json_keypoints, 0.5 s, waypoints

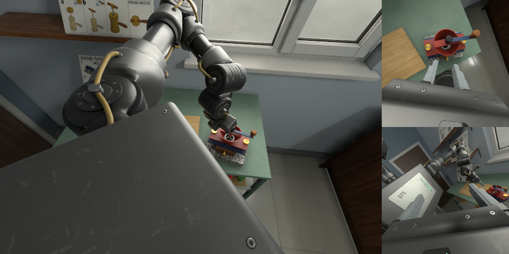R 362 -103 601, -37 93 -7, 88 32 -36, 110. L 398 338 277, 37 6 -93, 23 -97 3, 35. Head 60 54. Camera 87 63 823, 30 51 -81, 86 -51 0
{"right": {"points": [406.1, -213.8, 609.6, 304.7, -123.7, 624.6, 418.5, -81.6, 577.9]}, "left": {"points": [353.7, 331.5, 388.0, 404.3, 311.4, 277.5, 391.7, 365.2, 275.9]}, "head": [1.039, 0.941]}

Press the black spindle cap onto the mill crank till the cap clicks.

{"right": {"points": [406.5, -213.3, 610.2, 305.3, -123.1, 625.2, 419.1, -81.2, 578.5]}, "left": {"points": [342.4, 328.9, 393.8, 392.7, 309.7, 283.1, 380.1, 363.6, 281.8]}}
